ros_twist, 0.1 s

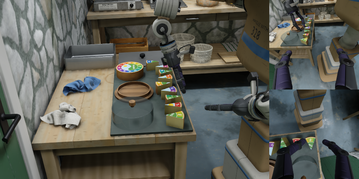R 348 -98 192, -29 21 -93, 34 94 11, 48, tips 0 -33 146, 0 32 146. L 290 160 248, -7 -86 -51, -99 11 -4, 126, tips 0 75 146, 0 -74 147. Base. Camera 701 813 707, -16 -87 -47, -98 20 -4

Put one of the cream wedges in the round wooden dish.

right_twist: {linear: {x: 0.033, y: -0.025, z: -0.001}, angular: {x: -0.41, y: -0.25, z: 0.32}}
right_gripper: {position: 0.049}
right_thumb: {thumb_x: 0.000, thumb_y: 0.000, thumb_z: 0.000}
right_index: {index_x: 0.000, index_y: 0.000, index_z: 0.000}
left_twist: {linear: {x: 0.000, y: 0.000, z: 0.000}, angular: {x: 0.00, y: 0.00, z: 0.00}}
left_gripper: {position: 0.126}
left_thumb: {thumb_x: 0.000, thumb_y: 0.000, thumb_z: 0.000}
left_index: {index_x: 0.000, index_y: 0.000, index_z: 0.000}
cmd_vel: {linear: {x: 0.000, y: 0.000}, angular: {z: 0.00}}
